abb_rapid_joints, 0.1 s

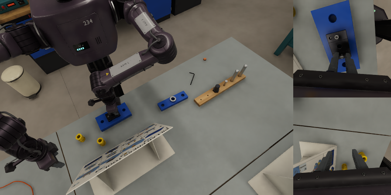R joints 117 55 -129 102 -71 12 26, 479 -314 167, 0 0 -100, -95 -30 0, 52. L joints 86 7 -111 108 -71 -11 87, 312 -23 54, 0 0 -100, -97 24 0, 17. Torso joints 821. Base. Camera 792 17 856, -51 16 -85, 42 90 -9
T_ROB_R: MoveAbsJ [117.2,54.7,-128.5,101.7,-71.3,11.7,26.3], vmax, fine, tool0;
T_ROB_R: g_MoveTo 51.8;
T_ROB_L: MoveAbsJ [85.7,6.7,-110.8,108.5,-71.0,-10.9,87.1], vmax, fine, tool0;
T_ROB_L: g_MoveTo 16.9;
Set_torso [821.4];
Set_base [0.0,0.0,0.0];

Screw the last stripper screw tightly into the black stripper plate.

T_ROB_R: MoveAbsJ [117.1,54.7,-128.6,101.6,-71.2,11.6,26.4], vmax, fine, tool0;
T_ROB_L: MoveAbsJ [85.0,7.0,-110.5,108.2,-71.3,-11.3,113.6], vmax, fine, tool0;
Set_torso [822.8];
